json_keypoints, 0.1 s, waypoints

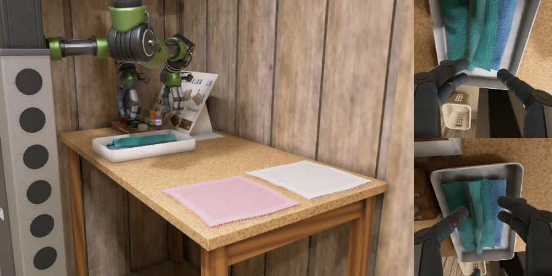R 446 25 945, 0 -1 -100, -19 -98 1, 41, tips 0 -29 146, 12 28 147, -12 28 147. L 278 57 945, 0 2 -100, -18 -98 -2, 40, tips 0 29 146, 12 -28 147, -12 -28 147. Base. Camera -479 -1083 1167, 69 69 -22, 71 -71 1
{"right": {"points": [446.4, 26.9, 1065.4, 451.9, 55.0, 945.0, 440.7, -4.7, 945.8], "thumb": [0.0, -29.4, 145.7], "index": [11.5, 28.5, 147.0], "middle": [-11.5, 28.4, 146.9]}, "left": {"points": [278.7, 54.7, 1064.9, 273.0, 27.8, 944.3, 283.9, 86.7, 945.6], "thumb": [0.0, 28.9, 145.7], "index": [11.5, -27.9, 146.9], "middle": [-11.5, -28.3, 146.5]}, "base": [0.0, 0.0, 0.000]}

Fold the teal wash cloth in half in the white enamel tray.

{"right": {"points": [443.0, 35.1, 1051.2, 448.2, 60.4, 930.8, 437.5, 6.0, 931.7], "thumb": [0.0, -27.0, 145.2], "index": [11.5, 25.1, 146.4], "middle": [-11.5, 25.0, 146.3]}, "left": {"points": [275.2, 62.9, 1050.9, 269.9, 38.9, 930.4, 280.2, 91.8, 931.5], "thumb": [0.0, 25.6, 145.2], "index": [11.5, -24.8, 146.4], "middle": [-11.5, -25.8, 146.1]}, "base": [0.2, -0.3, 0.000]}
